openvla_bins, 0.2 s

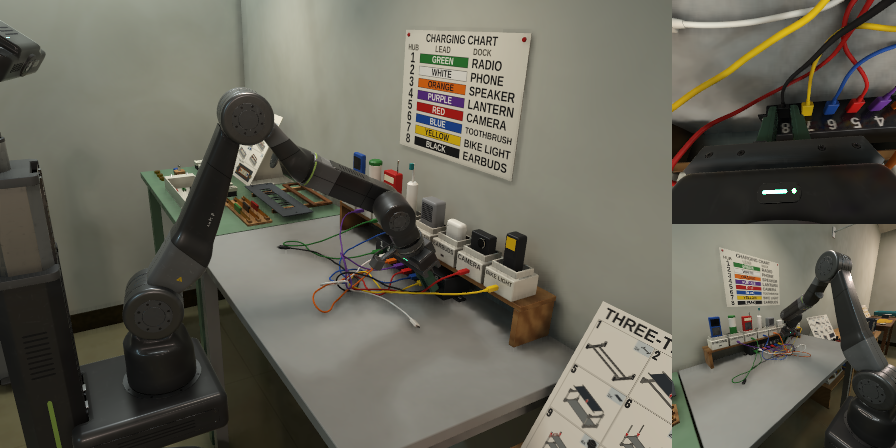R 220 142 1251, 43 73 53, -47 -32 82, 18. Base. Camera 610, 1 -93 -36

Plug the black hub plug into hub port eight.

128 128 128 128 128 128 57 128 128 128
